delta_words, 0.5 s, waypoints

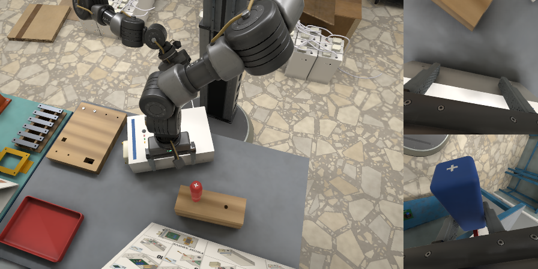R -46 767 672, 52 77 -36, 85 -52 12, 42. L -85 735 331, 2 99 -11, -99 0 -17, 109. Base. Camera 794, 0 86 51, 100 0 0

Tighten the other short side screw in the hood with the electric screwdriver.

R left 22 up 1 away 30 tipleft 1 close 10 L left 1 away 1 tipaway 0 B500500500
